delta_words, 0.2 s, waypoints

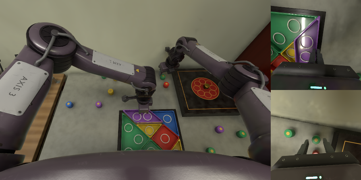R 194 638 549, -8 97 24, 96 0 29, 50. L 37 637 283, 0 100 0, -3 0 100, 4. Base. Camera 1499, 0 84 54, 100 0 0

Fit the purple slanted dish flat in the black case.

R left 1 down 14 L right 1 down 14 tipaway 0 close 4 B500500500
